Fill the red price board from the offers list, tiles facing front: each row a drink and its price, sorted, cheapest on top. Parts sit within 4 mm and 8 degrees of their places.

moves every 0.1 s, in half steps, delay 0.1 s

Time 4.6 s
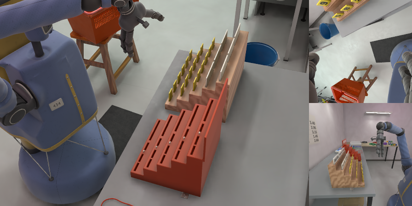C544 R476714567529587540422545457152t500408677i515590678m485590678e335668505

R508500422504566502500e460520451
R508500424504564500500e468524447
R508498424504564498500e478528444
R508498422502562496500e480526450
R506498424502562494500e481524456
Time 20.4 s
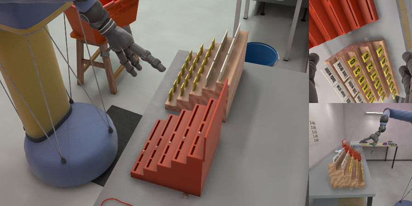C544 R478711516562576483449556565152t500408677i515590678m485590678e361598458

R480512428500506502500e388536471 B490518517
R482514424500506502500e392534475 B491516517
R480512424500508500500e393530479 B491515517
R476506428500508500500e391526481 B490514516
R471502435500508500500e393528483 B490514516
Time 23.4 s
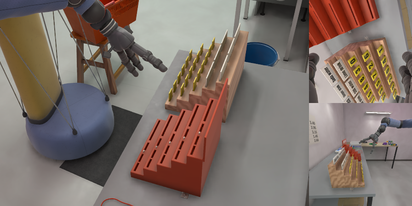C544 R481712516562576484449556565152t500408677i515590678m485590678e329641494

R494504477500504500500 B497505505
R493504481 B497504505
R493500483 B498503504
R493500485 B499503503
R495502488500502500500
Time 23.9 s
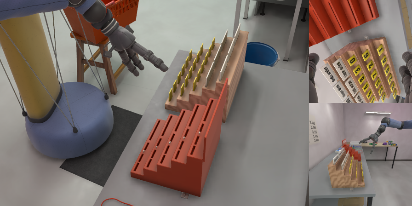C544 R481712517562577484449556565152t500408677i515590678m485590678e326645497

R497502492 B499502501
hold
R500504498
hold
hold
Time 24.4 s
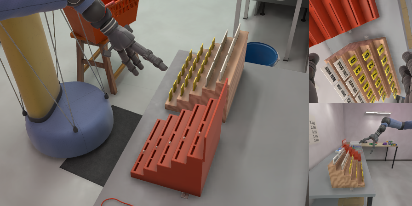C544 R481712517562576483449556566152t500408677i515590678m485590678e325646498

hold
hold
R504502498502504500500t500504500i500496500m500496500
R506502498504508498500t500512500i500488500m500488500
R512500499508514499500t500512500i500489500m500489500
R516498499512520497500t500510499i500490499m500490499
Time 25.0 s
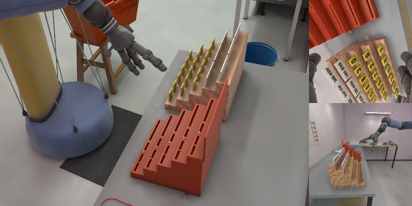C544 R481712517562576482452555569142t500417677i515581679m485581679e327645498

R522494500516526497500t500507499i500490499m500490499
R524494502518530495500t500506500i500489500m500489500
R528492502518532495500t500506500i500488500m500488500
R526494502520534496500t500507500i500488500m500488500e528482496
R528494502520534496500t500507500i500488500m500488500e532486497
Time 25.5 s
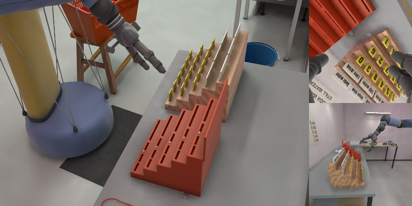C544 R487709517560577478474544586113t500429677i515564678m485564678e336638497

R526496500520534496500t500508500i500488500m500488500
R528494500518534495500t500508500i500488500m500488500
R528492500518534495500t500509500i500488500m500488500
R528494500520534498500t500509500i500488500m500488500
R528496500520534496500t500510500i500488500m500488500
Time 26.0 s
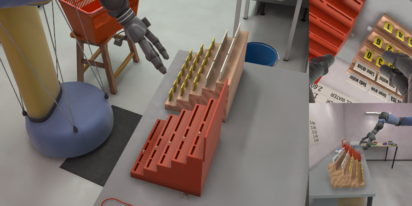C544 R493706518556579474504528596082t500441677i515546678m485546678e348632497

R530496500520534496500t500509500i500488500m500488500
R530496498518534495500t500511500i500490500m500490500e532474505
R530496498518534495500t500512500i500495500m500495500e536468507
R530496498520534496500t500512500i500497500m500497500e534476507
R530498500520534496500t500512500
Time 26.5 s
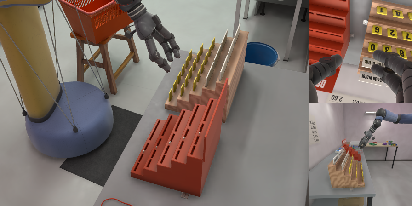C544 R500704519551581472535510593052t500458677i515532678m485532678e360624499

R532498499520534496500t500503499i500496499m500496499
R530498498520534498500t500503500i500499500m500499500
R530498498520534496500t500504500i500498500m500498500
R532498499518534495500t500509498i500495499m500495499
R530500496518532495500t500501500i500499500m500499500
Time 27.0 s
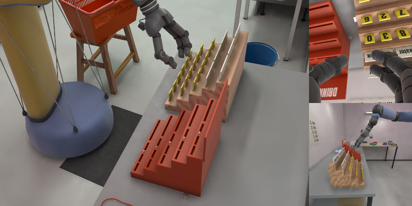C544 R508703519546585472562492578039t500467677i515529678m485529678e372620501

R532498497520532496500t500499500i500502500m500502500e523484508
R532498497520534496500e523484508
R534498499518534495500e529484510
R532502497518534495500
R532500497520534496500
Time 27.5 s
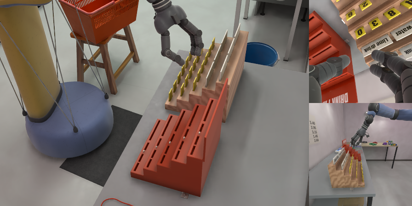C544 R516701519541588474582478553039t500468676i515530678m485530678e382616505

R532500497520534496500
R534502497520534496500e523486510
R534502497520534496500e519484510
R534500497518534495500e519486510
R535504495518534495500e517494507
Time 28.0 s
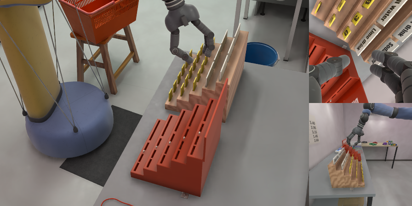C544 R524700519537590479592467520039t500468676i515530678m485530678e391614508

R535504495520534496500
R535504495520534496500
R535504495518532495500
R535502495519532493500
R530504496516528495500
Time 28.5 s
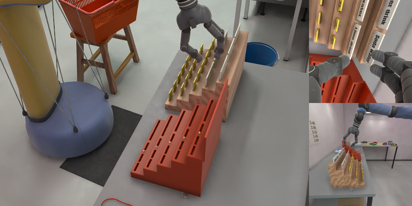C544 R532700519535592483592463486039t500468676i515530678m485530678e399614511

R526504496514524497500
R520504496510516497500
R512504495506510496500
hold
R502506498500502500500
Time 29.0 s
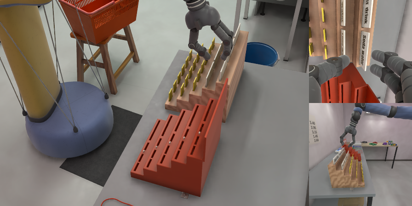C544 R537700518535593487587462467039t500468676i515530678m485530678e402616512

R502506498
hold
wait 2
R502506496
R501506492
R501506492
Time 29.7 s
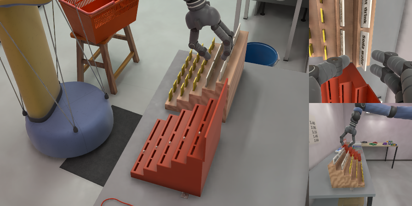C544 R537700518535593486587462467039t500468676i515530678m485530678e402616512

hold
hold
Rt500506502i500496500m500496500
hold
Rt500507501
Rt500510500
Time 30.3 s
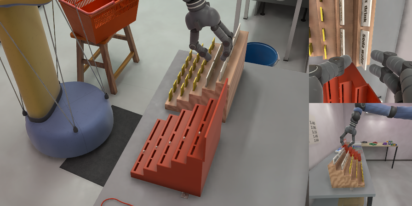C544 R537700518535593486587462467031t500473678i515527678m485527678e402616512

Rt500511499
Rt500511498
Rt500509498
hold
R502506496
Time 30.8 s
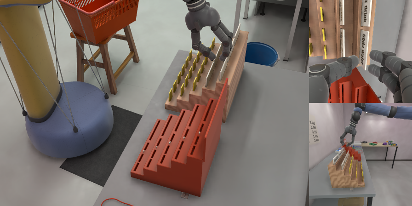C544 R537700518535593486587462467015t500488676i515526678m485526678e402616512

hold
hold
hold
R514508499e498490502
R526512500500498500500
R530520498
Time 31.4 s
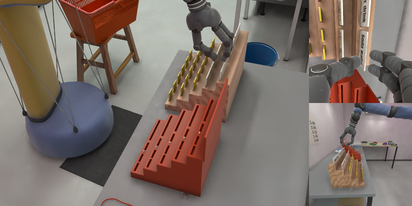C544 R540701518535593486587462467014t500490676i515526678m485526678e404615513

R523530492
R515540491
R506544494
R502544496
R502538496
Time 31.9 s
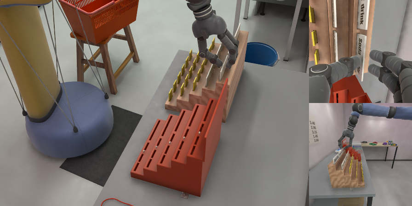C544 R543710517535593487587463468014t500490676i515526678m485526678e407619514

R502528496
R502518498
R502510498
hold
hold
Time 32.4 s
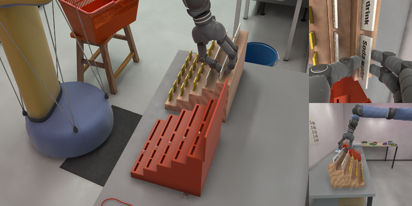C544 R543713517535593487587462468014t500490676i515526678m485526678e408621514

hold
Rt500510494i500495501m500495501
hold
Ri500495501m500495501
Rt500505498i500494500m500494500
Rt500505499i500493500m500493500
Rt500506499i500493500m500493500
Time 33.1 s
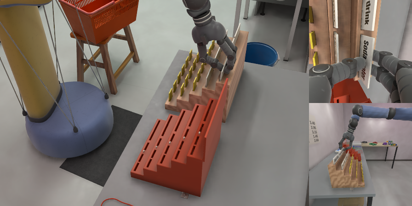C544 R543713517535593487587462468000t500498671i515520679m485520679e408621514

Rt500506499i500493500m500493500
Ri500492499m500492499
Ri500489497m500491498
Rt500506496
Rt500506495
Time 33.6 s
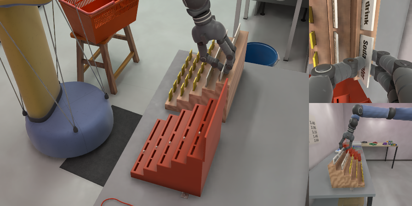C544 R543712517535593486587462468000t500498673i515518681m485519681e407620514

hold
hold
R500502496
R500494498e490486497
R502476498e484480497
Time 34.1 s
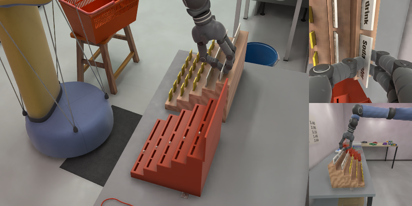C544 R542712517535593487587462467000t500497672i515517680m485517680e407620514

R500460498e484476497
R490448495e473476492
R481448488502500500500e467474489
R470462472
R462476451502500500500
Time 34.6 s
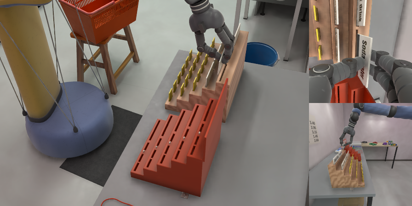C544 R538699515536593487587462467000t500497672i515517680m485517680e402614513

R458490428502500498500
R459498412502500496500
R459504404504500498500e434514473
R464504403504500498500e440510477
R468502403502500496500e443510479
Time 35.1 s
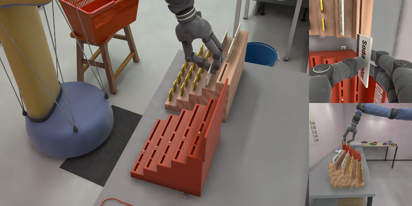C544 R528697494538592490586461466000t500497672i515517680m485517680e389618506

R470506403e449508484
R477510414502502498500
R488516427502502498500
R500530450
R511538469
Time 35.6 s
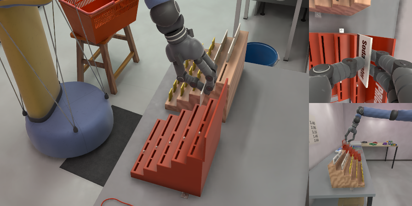C544 R522699474540591491585460465000t500497672i515517680m485517680e384621505

R515542483
R517540489
R513530493
R508518497
hold
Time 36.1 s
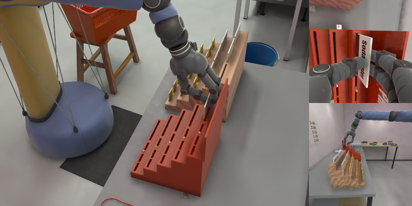C544 R525707471540591491585460465000t500497672i515517680m485517680e388623505

R504506498
hold
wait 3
R502506498500500498500
R504508500498502496500
R504512502
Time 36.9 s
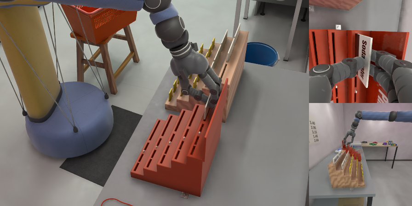C544 R526707471541591490584459465000t500497672i515517680m485517680e387624505

R504514500
R502514498
R502514498
R502512496
R501508492
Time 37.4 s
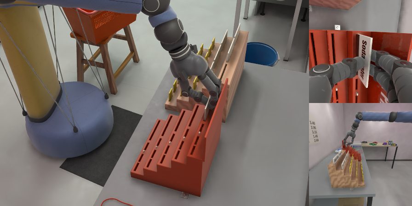C544 R526709472541591490584458465000t500497672i515517680m485517680e386625504

R499508490498500500500
R500510494496500500500
R504514498496500502500
R504516500496500502500e490492497
R504516500494500502500
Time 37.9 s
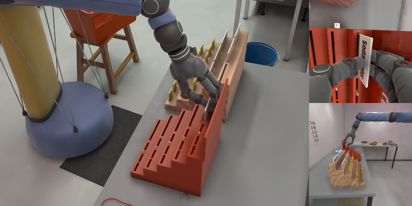C544 R526711471541590487584457466000t500497672i515517680m485517680e387625505

R502514500494500502500
R502514500496500502500
R502510498498500502500
R502506498
hold
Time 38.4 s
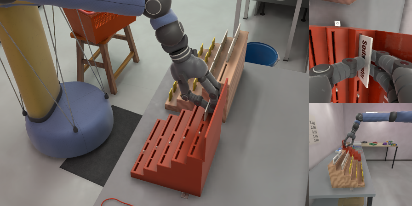C544 R526713472540590484584457468000t500497672i515517680m485517680e387624505

hold
Rt500491504i500506499m500507500
Rt500486506i500505499
Rt500484507i500505499
Rt500494503i500506500
Rt500504499i500503500m500501499
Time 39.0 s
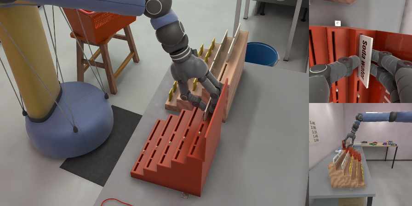C544 R526713472540590484584457468017t500483678i515522679m485523680e387625505

Rt500507497i500503500m500501498
Rt500506497i500504501
Ri500505502m500500499
Rm500500501
Ri500506502m500500502
hold
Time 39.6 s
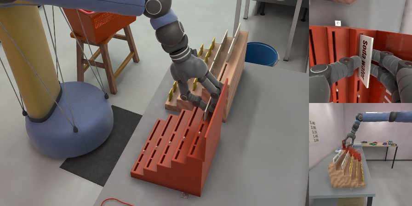C544 R525713472540590484584457468011t500490675i515524680m485523680e387625505

Ri500505501
Ri500504500
R504500496m500500499
R504492496i500504499
R504476498i500504499
R502462500i500505500
R493458507i500506501
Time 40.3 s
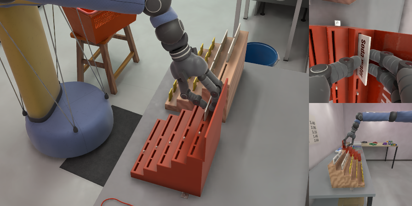C544 R526709472540590484584457468010t500490675i515523678m485523679e386623505

R484466519i500505502
R469494540502500502500i500502502
R457522557i500498500m500501500
R454546571502500502500i500496498m500501499e439512483
R455558581
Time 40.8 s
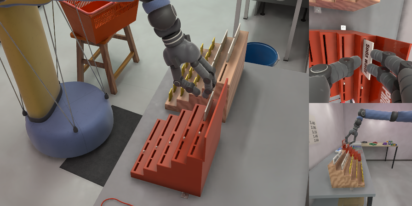C544 R518706482539590484584457467012t500490675i515527680m485523679e377624502

R459562585502498504500
R457564583t500500501m500501500
R459564583504500502500
R457564581504500502500
R459564581504498504500e472512494
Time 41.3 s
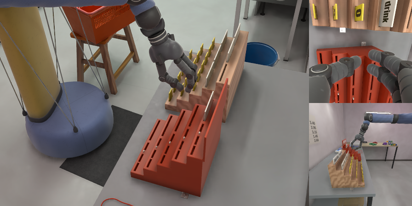C544 R506721504538591485585459467011t500490676i515524678m485524678e369630500

R461564581
R468564578
R472564570504500502500
R486562555
R493562538
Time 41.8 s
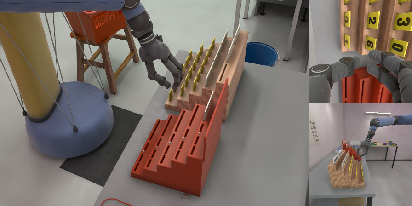C544 R497736524536592486586461467011t500490676i515524678m485524678e369633499

R501558518502498502500e504508500
R502554506e502504500
R504546500
R502540498
R500528496
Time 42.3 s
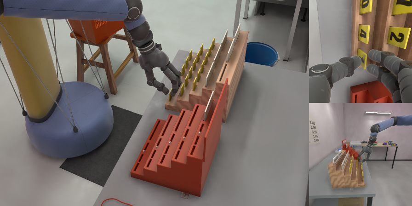C544 R497749528535593487587462468011t500490676i515524678m485524678e373635500

R502518496
hold
hold
R500504498
hold
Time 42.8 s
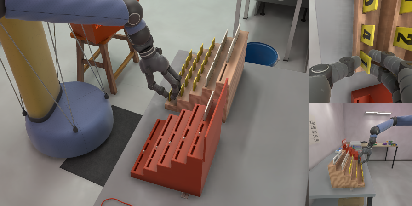C544 R497752528535593487587462468011t500490676i515524678m485524678e373636500

hold
hold
Rt500510494i500495501m500494501
hold
Ri500494501m500494500
Rt500504498i500493500m500492499
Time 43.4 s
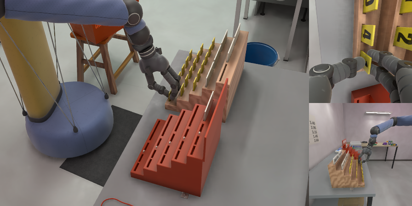C544 R496752528535593487587462468000t500498671i515521679m485520679e373636500

Rt500504498i500493500m500491499
Rt500505498i500491499
Rt500507497i500492498m500493498
Rt500508497
Rt500509496
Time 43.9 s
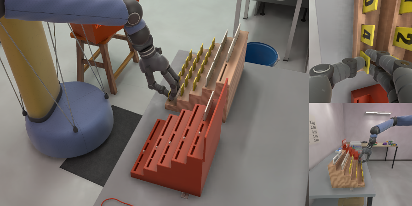C544 R497752528535593487587462468000t500498672i515518680m485518680e373636500

Rt500510495
hold
hold
R502500498
R502492498
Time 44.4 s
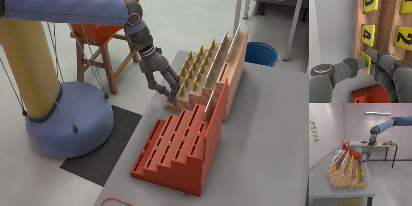C544 R496752528535593487587462468000t500499672i515519680m485519680e373636500

R502476498
R500460498
R494446496
R491442489
R492442471e460482495
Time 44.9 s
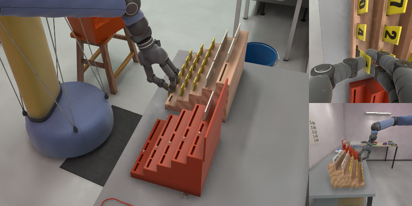C544 R495740528536593487587462468000t500499672i515519680m485519680e369634499

R498448452
R508452430500500500500
R517456415
R524456406498502498500
R528456404
